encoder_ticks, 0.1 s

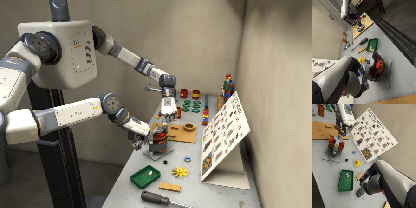R joints 34 64 -57 127 43 -57 32, 441 -201 178, -2 -1 -100, 86 50 -2, 0, tips 13 38 123, 19 48 125, 7 44 68, -10 41 61, -21 40 55. L joints 46 37 -66 100 71 -57 -30, 492 65 131, 5 3 -100, -18 98 2, 0, tips 18 -36 107, 18 -58 108, 6 -43 74, -10 -41 66, -21 -39 60. Torso joints 905. Base. Camera 668 -846 644, -22 89 -39, 97 24 -1
2436,2773,1403,3493,2539,1400,2412,0,13,38,123,19,48,125,7,44,68,-10,41,61,-21,40,55,2575,2472,1300,3181,2851,1400,1704,0,18,-36,107,18,-58,108,6,-43,74,-10,-41,66,-21,-39,60,905,0,0,2048

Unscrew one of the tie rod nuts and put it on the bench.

2436,2773,1403,3492,2539,1401,2412,0,14,42,122,19,50,125,7,44,68,-10,41,61,-21,40,55,2616,2441,1286,3093,3020,1329,1421,0,18,-37,104,19,-54,106,6,-43,73,-10,-41,65,-21,-40,59,905,0,0,2048
